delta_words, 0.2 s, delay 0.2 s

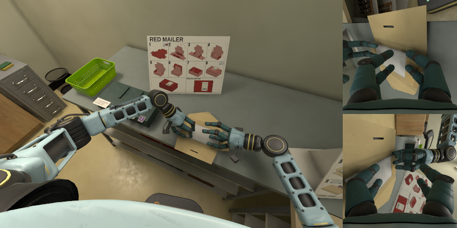R 158 518 265, -84 37 40, -35 -93 13, 80, tips 19 -49 131, 19 48 131, -19 48 131, -19 -49 131. L 76 563 298, 59 77 -26, -70 64 32, 24, tips 19 20 131, 19 -20 131, -19 -20 131, -19 20 131. Base. Head 10 54. Camera 1396, 0 81 58, 100 0 0

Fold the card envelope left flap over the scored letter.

R away 1 open 1t500500500i500500500m500500500r500500500 L left 1 down 4 tipaway 0 open 1i500500500m500500500r500520502 B500500500
